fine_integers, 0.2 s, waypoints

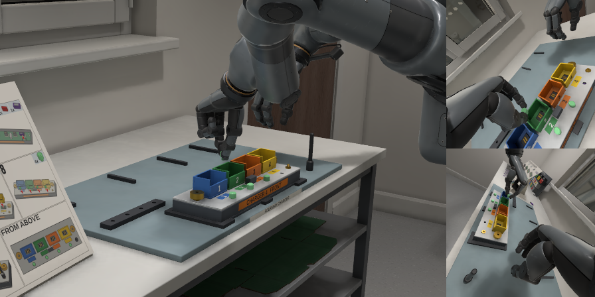R 513 -178 120, 0 1 -100, 47 88 1, 26, tips 17 26 123, 25 68 125, 6 68 124, -13 40 67. L 494 105 115, 3 -3 -100, -90 43 -4, 0, tips 16 -35 123, 24 -57 124, 6 -45 64, -14 -42 57. Base. Camera -139 1297 476, 45 -85 -26, -88 -48 4
51256,-17811,12013,-7588,-30449,-131,2572,1685,2569,12330,2542,6782,12456,560,6799,12447,-1308,3999,6680,49442,10538,11546,-16751,26449,-581,0,1571,-3462,12338,2442,-5729,12437,560,-4495,6408,-1352,-4249,5683,0,0,0

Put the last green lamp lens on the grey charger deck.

51337,-17815,12005,-7702,-30375,-155,2605,1691,2546,12333,2534,6800,12460,560,6849,12438,-1310,4010,6644,45533,1011,10789,-13848,28177,-625,0,1755,-4338,12084,2347,-4831,12111,560,-4497,6398,-1341,-4253,5674,1,1,-1
